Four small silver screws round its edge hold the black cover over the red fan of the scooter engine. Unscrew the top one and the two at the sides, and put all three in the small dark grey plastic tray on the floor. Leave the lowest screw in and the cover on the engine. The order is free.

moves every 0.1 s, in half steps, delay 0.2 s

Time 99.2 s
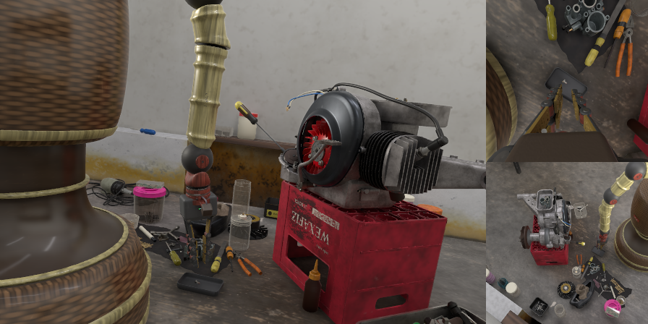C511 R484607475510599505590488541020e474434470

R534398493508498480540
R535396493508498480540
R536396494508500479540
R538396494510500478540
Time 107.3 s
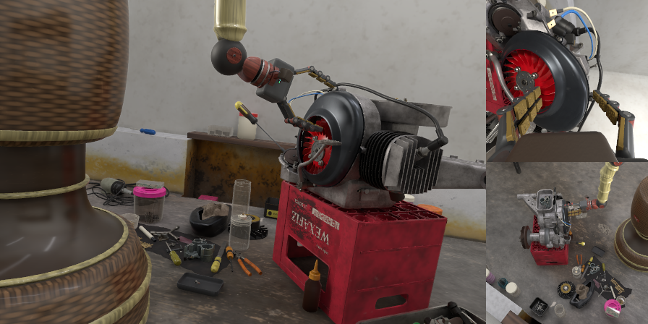C511 R554502478589533531527407523110e475375451

R503512491
R496510506
R490508516
R487508523
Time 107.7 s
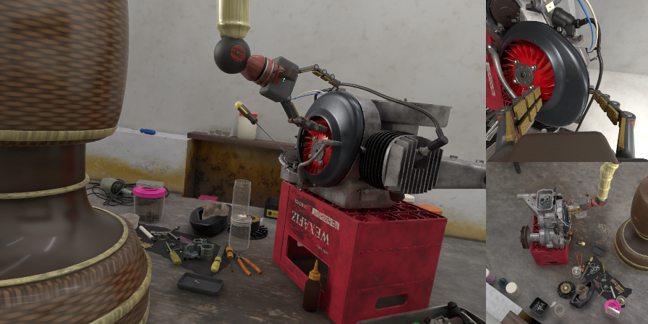C511 R556502474589533531526406523112e476377448

R487508523
R489498516
R492488502
R503484484
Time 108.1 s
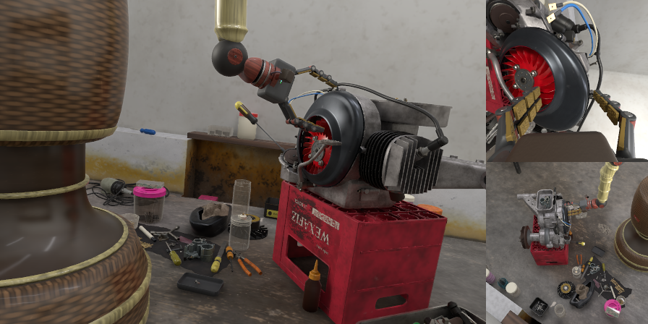C511 R554503477589532531526406522112e475377451

R510488472
R509502476
R503512491
R496510508
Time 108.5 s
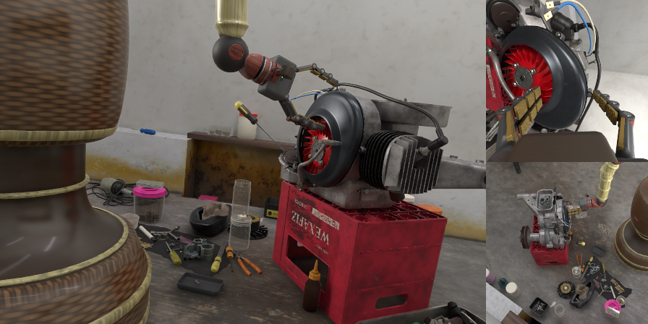C511 R555501474589534531527407523110e476375448

R490508516
R487508523
R487508523
R489498516
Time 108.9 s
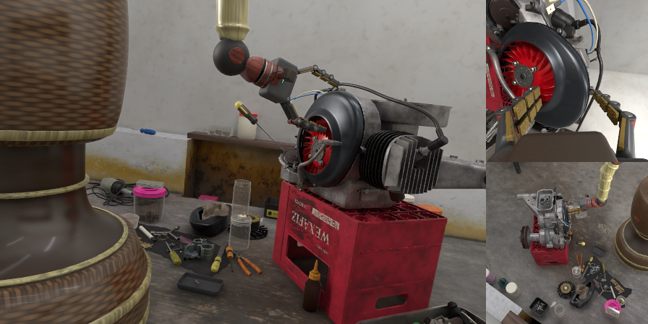C511 R555502475589532531526406522112e476377450

R492488502
R501484485
R510488472
R509500476
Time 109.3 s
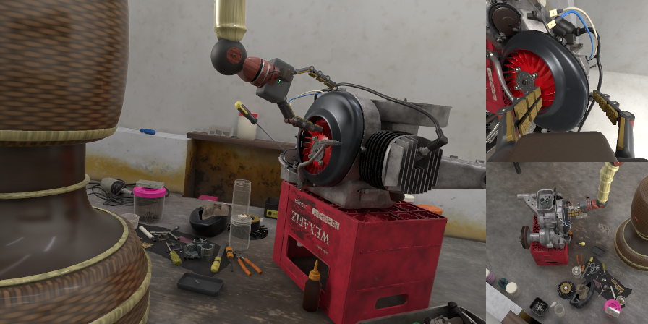C511 R554502478589533531527407523110e475375451

R503512491
R496512506
R492508515
hold
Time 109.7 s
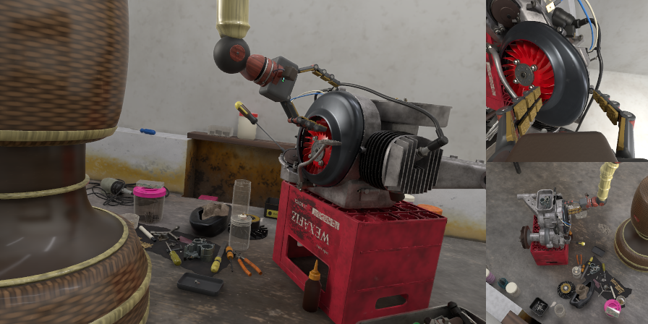C511 R555502474589533531526406523112e476377448

R494506506
hold
hold
R489506512
R488506521
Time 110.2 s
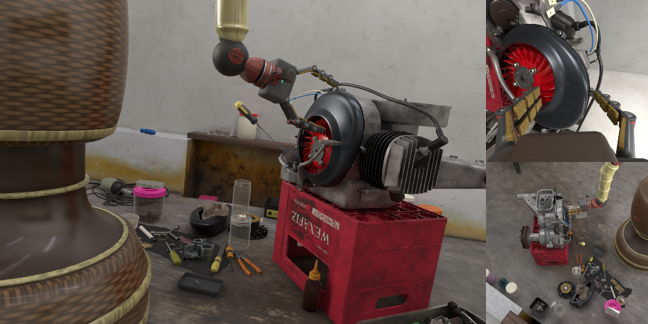C511 R555503475589532531526406522112e476377450

R487498517
R491488503
R503484482
R511488469
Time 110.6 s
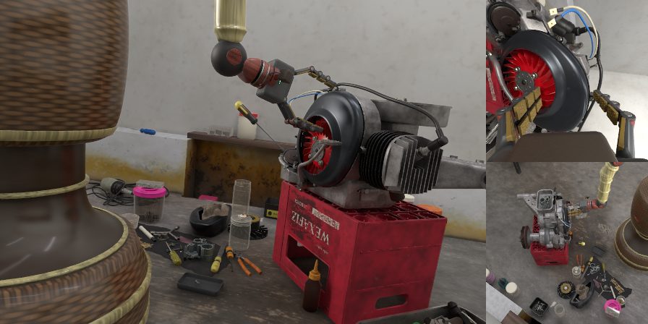C511 R553503478589533531527406523110e475376452

R509500476
R504508492
R496508508
R492506515
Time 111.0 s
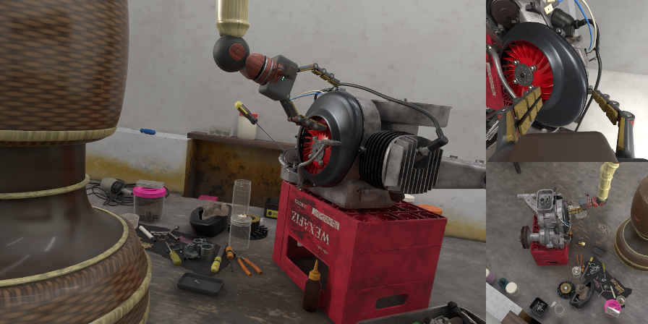C511 R555502474589533531527407523111e476376448

R492506515
R494504506
hold
hold
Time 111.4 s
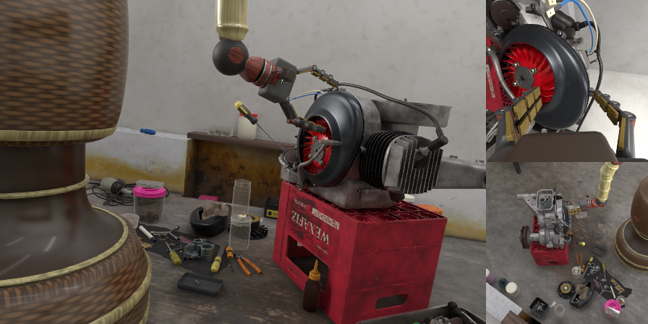C511 R555502476589532531526406523112e476377450

R491504511
R487504519
R486498515
R492490501
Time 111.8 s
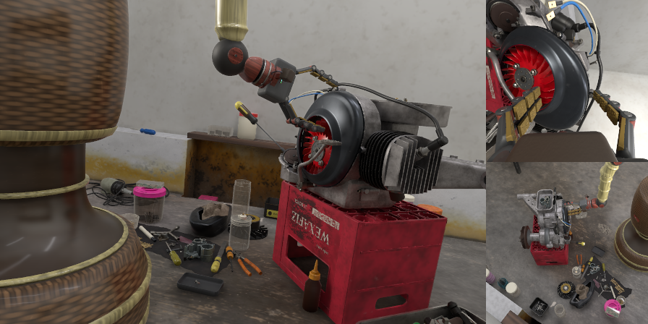C511 R554503477589532531526406523111e475377451

R503484482
R510488472
R510500478
R504510492
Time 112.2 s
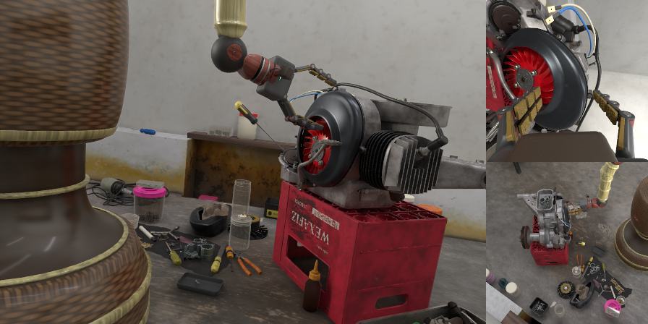C511 R554501475589534531527407523110e475375449

R498508507
R494504515
R494504515
hold
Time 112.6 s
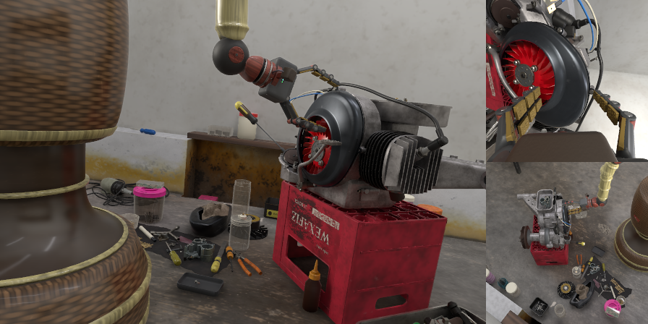C511 R555502475589532531526406523112e476377449

hold
R499502504
hold
R500502506
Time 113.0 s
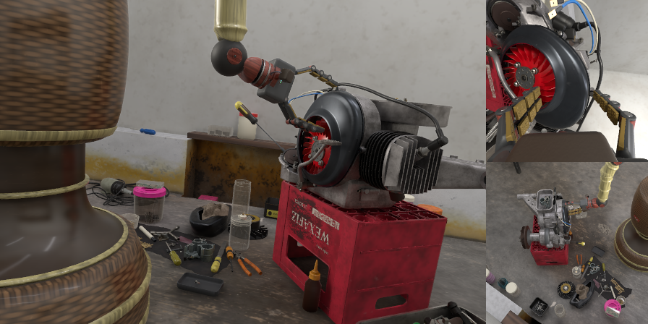C511 R554503475589532531526406522112e476377450

R496502514
R492502521
R494496519
R497488505
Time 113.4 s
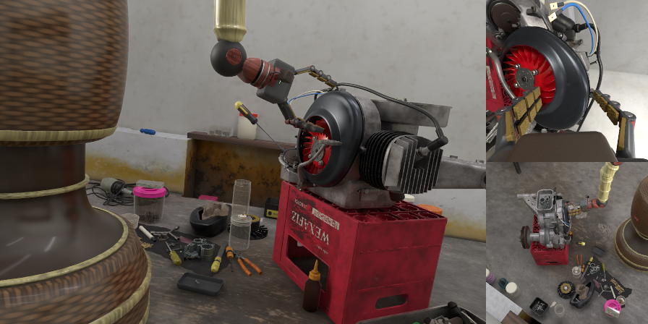C511 R553503477590532531526406522112e475377451

R505484484
R509488470
R509498476
R504508492
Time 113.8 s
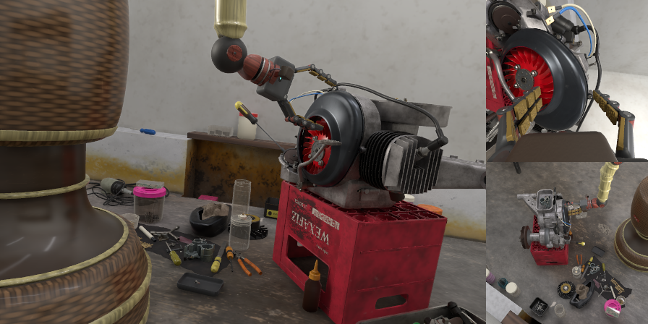C511 R554501475589533531527407523110e475375449

R498508507
R494506515
R492506515
hold
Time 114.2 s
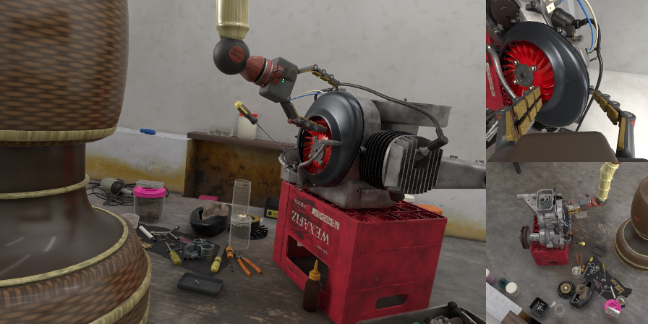C511 R555502475589532531526406523112e476377449

R495504504
hold
R495504504
R491504511
R487504519
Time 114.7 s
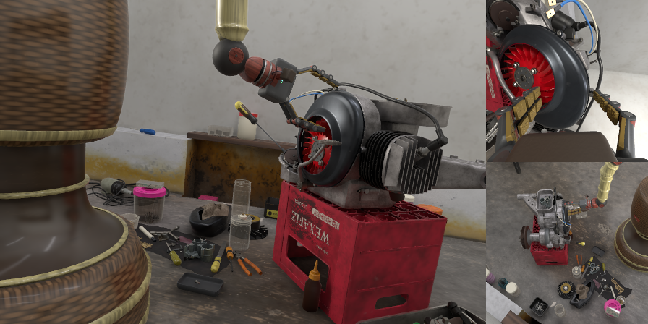C511 R555502476589532531526406522112e476377450

R487498517
R489490506
R501486483
R511488469
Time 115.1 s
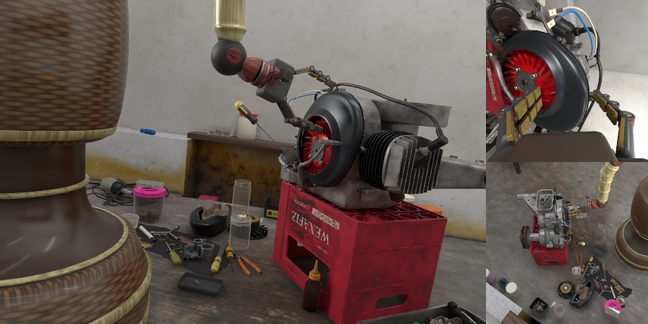C511 R553502478589533531527407523110e475376452

R511500475
R504508492
R497508509
R493506517
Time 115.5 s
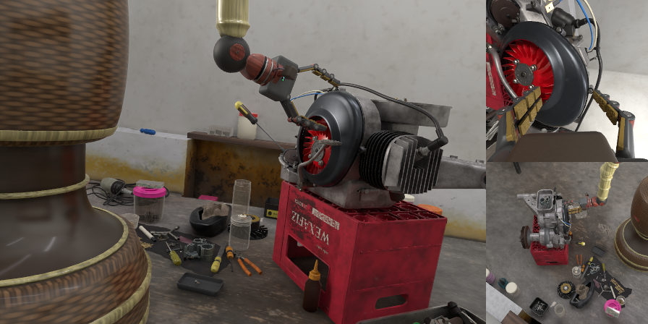C511 R555502474589533531527406523111e476376448

hold
hold
hold
R492504513
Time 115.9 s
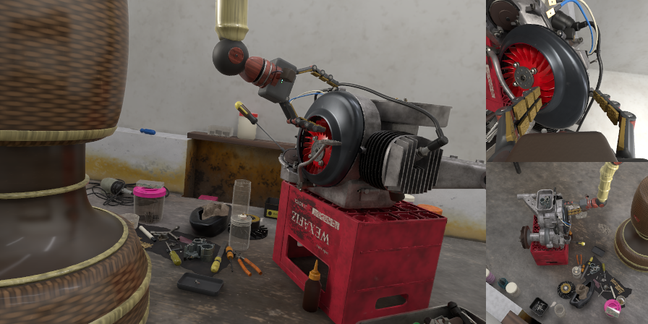C511 R555502475589532531526406523112e476377450

R488504521
R487498517
R491490503
R499486484
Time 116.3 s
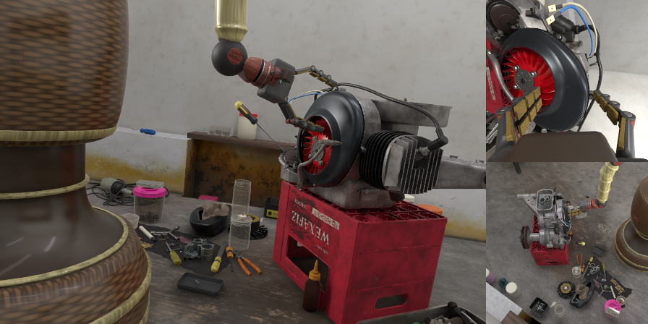C511 R554503478589533531527406523110e475377452

R510488472
R511500475
R504508492
R498508507
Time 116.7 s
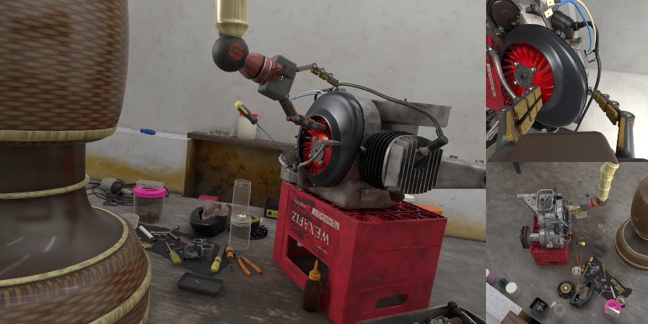C511 R555502474589534531527407523110e476375448

R492506515
R492504515
R494504508
hold
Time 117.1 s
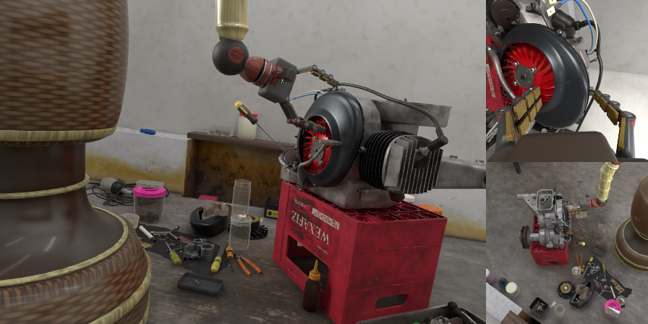C511 R555502475589532531526406523112e476377450

hold
R491504511
R487504519
R488498514
R491490503
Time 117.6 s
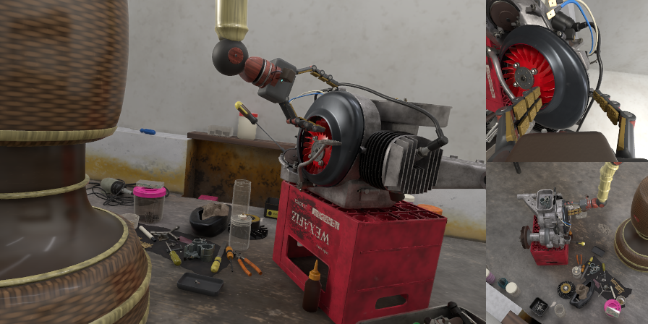C511 R554503477589532531526406523111e475377451

R499486484
R509488470
R511500475
R504508492
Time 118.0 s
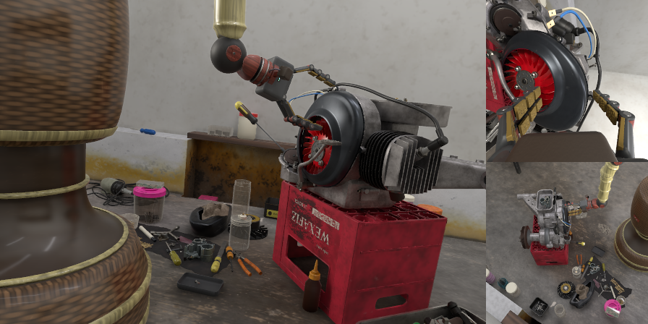C511 R554501476589534531527407523110e475375449

R499508509
R495506516
R494504513
R494504506
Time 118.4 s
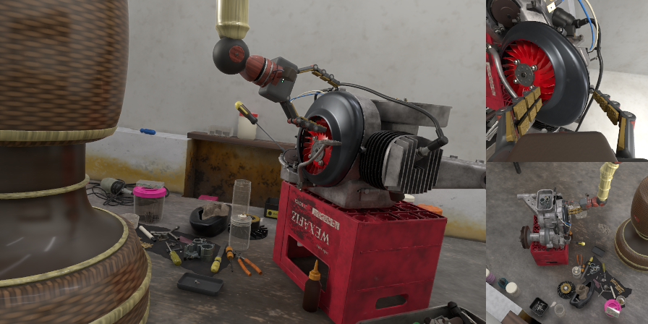C511 R555502475589533531526406523112e476377449

hold
hold
R489504512
R485504520
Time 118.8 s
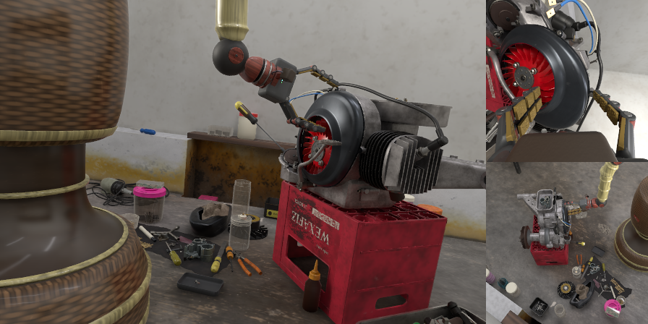C511 R555502475589532531526406523111e476377450

R485498518
R491490503
R501486483
R509488470
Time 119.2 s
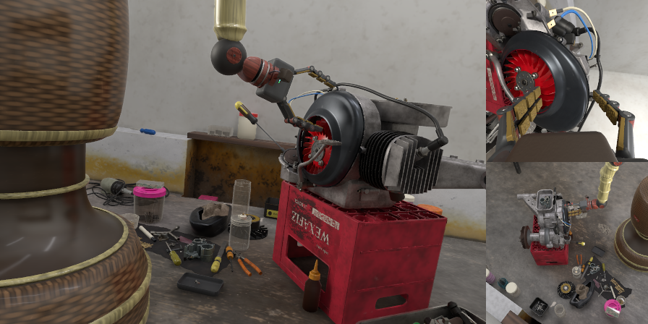C511 R553502478589534531527407523110e475376452

R509500476
R504508492
R499508509
R495506516
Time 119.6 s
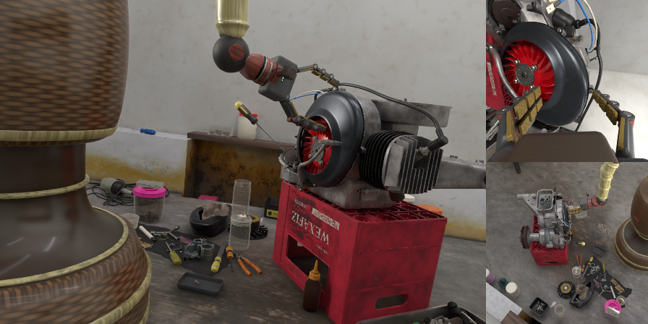C511 R555502474589533531527406523111e476376448

R494504515
hold
hold
hold
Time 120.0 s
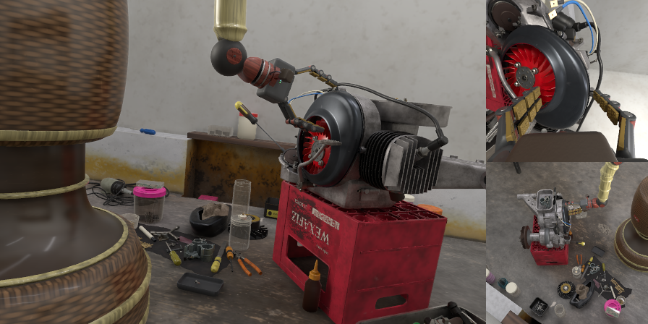C511 R554503475589532531526406522112e476377450

R496502514
R495502523
R494496519
R497488505
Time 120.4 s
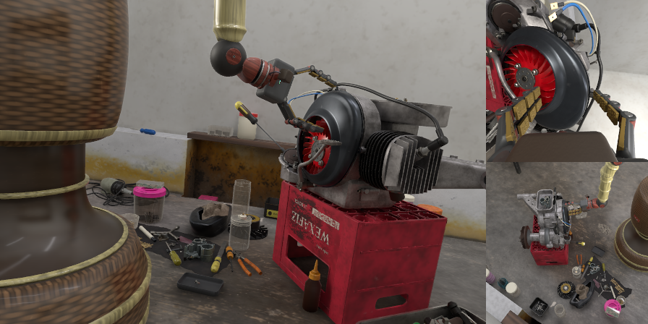C511 R553503477590532531526406522112e475377451

R505484484
R509488470
R509500476
R504508492
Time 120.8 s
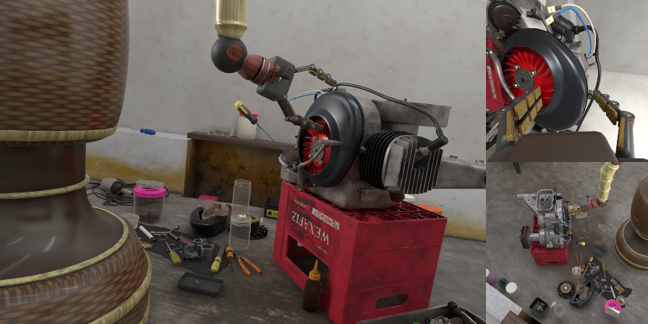C511 R554501475589533531527407523110e475375449

R499508509
R492506515
R492506513
hold
